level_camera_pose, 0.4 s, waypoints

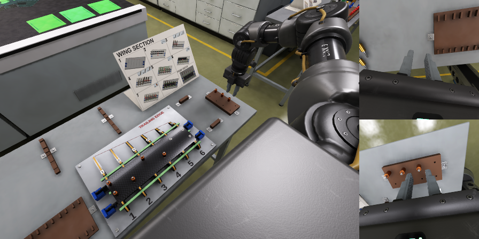R 259 595 636, 0 100 0, 68 0 -73, 28. L -550 546 -109, 0 100 0, 93 0 38, 26. Base. Camera 1519, 0 79 61, 100 0 0
R565649409500600500568500427028 L362637223500600500593500538026 B500500500

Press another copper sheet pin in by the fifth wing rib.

R565661409
